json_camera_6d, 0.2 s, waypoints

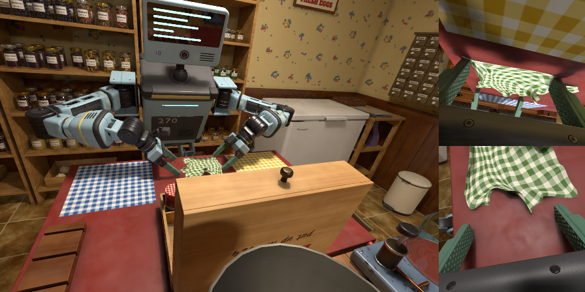R -173 73 819, 58 60 55, 31 46 -83, 101. L 3 60 885, -72 69 8, 34 46 -82, 99. Base. Camera 468, 11 -89 -45
{"right": {"position": [-0.173, 0.073, 0.819], "rotation": [0.752, -0.653, -0.083, 0.308, 0.460, -0.832], "gripper": 0.101}, "left": {"position": [0.003, 0.060, 0.885], "rotation": [0.601, 0.563, 0.568, 0.344, 0.459, -0.819], "gripper": 0.099}, "base": [0.000, 0.000, 0.000]}

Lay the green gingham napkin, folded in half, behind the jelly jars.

{"right": {"position": [-0.186, 0.084, 0.818], "rotation": [0.765, -0.642, -0.053, 0.332, 0.464, -0.821], "gripper": 0.102}, "left": {"position": [0.007, 0.071, 0.887], "rotation": [0.615, 0.541, 0.574, 0.347, 0.468, -0.813], "gripper": 0.101}, "base": [0.000, 0.000, 0.000]}
